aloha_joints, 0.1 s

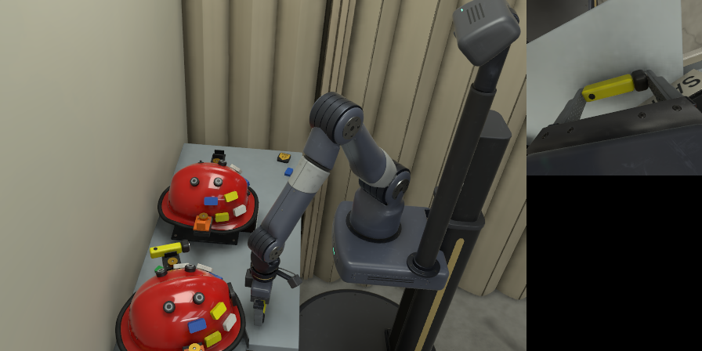R joints -42 46 97 0 37 47, 372 285 17, 0 0 -100, 9 100 0, 99. Torso joints 495. Base. Camera 362 1166 1125, 2 -79 -61, -100 -7 5
[-0.737, 0.795, 1.691, 0.003, 0.649, 0.825, 0.90, 0.495, 0.000, 0.000, 0.000]

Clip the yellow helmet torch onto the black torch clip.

[-0.718, 0.715, 1.700, 0.003, 0.720, 0.757, 0.81, 0.495, 0.000, 0.000, 0.000]
